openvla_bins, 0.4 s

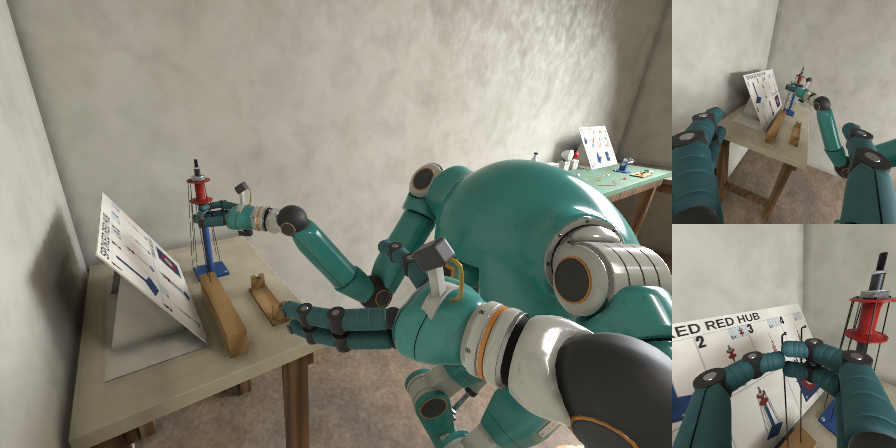R -331 -25 794, -98 -7 16, 17 -37 91, 0, tips 0 -8 128, 12 6 130, -12 6 129. L 14 63 370, -68 -18 71, 70 -44 56, 126, tips 0 75 145, 12 -74 147, -12 -74 147. Base. Camera 525, 2 -93 -37

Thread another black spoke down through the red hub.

131 126 126 128 128 128 0 128 128 128 128 128 128 128 128 128 128 128 128 128 128 128 255 128 128 128 128 128 128 128 128 128 128 128 128
